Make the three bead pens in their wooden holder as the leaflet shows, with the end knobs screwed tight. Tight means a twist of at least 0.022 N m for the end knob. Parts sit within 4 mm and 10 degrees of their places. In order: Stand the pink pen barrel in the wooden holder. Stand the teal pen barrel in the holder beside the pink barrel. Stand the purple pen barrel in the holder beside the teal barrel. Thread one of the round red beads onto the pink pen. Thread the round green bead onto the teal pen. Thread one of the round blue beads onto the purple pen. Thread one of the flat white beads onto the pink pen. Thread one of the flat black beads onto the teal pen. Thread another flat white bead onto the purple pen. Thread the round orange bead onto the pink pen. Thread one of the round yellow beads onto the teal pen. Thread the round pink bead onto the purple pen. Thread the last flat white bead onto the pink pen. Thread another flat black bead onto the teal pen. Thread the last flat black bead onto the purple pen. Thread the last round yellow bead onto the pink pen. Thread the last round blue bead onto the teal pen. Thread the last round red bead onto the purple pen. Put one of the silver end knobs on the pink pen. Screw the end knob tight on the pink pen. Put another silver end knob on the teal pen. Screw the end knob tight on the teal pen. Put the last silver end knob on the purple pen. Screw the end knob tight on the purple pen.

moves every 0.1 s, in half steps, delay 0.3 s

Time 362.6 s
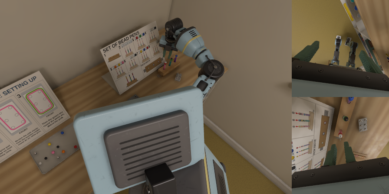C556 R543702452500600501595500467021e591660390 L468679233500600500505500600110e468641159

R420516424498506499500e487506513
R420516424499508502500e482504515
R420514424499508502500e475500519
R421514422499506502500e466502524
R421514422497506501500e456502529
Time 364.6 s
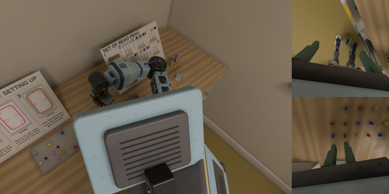C556 R458718367500600500582499443021e518681408 L468678234500600500505500600110e468641159

R423514423500508500500e404514448
R423514423500506500500e411500444
R422514425501506503500e417498440
R422514425499506502500e424490438
R420514424499508502500e424486430
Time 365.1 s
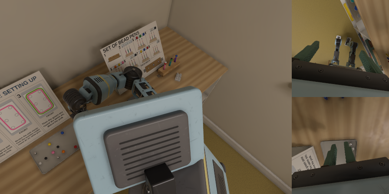C556 R437722346501600500578499438021e490686395 L468678234500600500505500600110e468641159

R420512424499508502500
R422514425499506502500
R422516425499506502500
R422514425499506502500
R426514431499506502500
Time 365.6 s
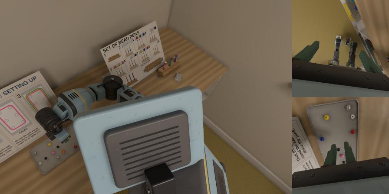C556 R415726325500600500574500433021e470684374 L468678233500600500505500600110e468641159

R435518438499506502500
R452522456499504502500
R470522475499502502500
R486516491499502502500
hold
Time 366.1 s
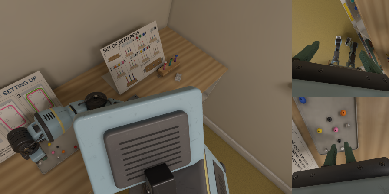C556 R398730308500600500570500429021e459684353 L468678233500600500505500600110e468641159

hold
R500500500
R498504499
R497518497
R497532497
